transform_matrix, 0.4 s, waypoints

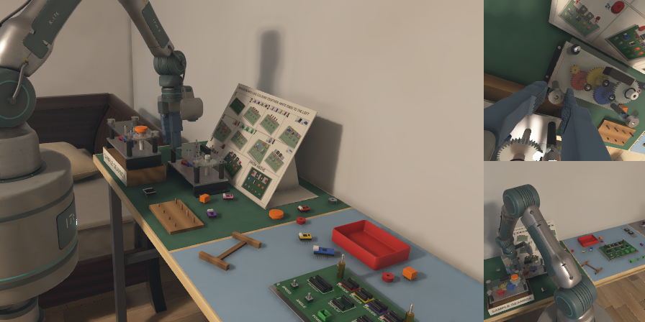R 404 355 903, 7 -12 -99, 53 -84 14, 30. Base. Camera 467 -1031 1363, 10 93 -35, 99 -9 5
matrix: 0.844 0.531 0.070 0.404 0.536 -0.836 -0.119 0.355 -0.005 0.138 -0.990 0.903; gripper: 0.030
base: 0.000 0.000 0.000

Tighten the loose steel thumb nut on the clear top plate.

matrix: 0.943 0.330 0.046 0.401 0.333 -0.934 -0.132 0.356 -0.001 0.140 -0.990 0.902; gripper: 0.015
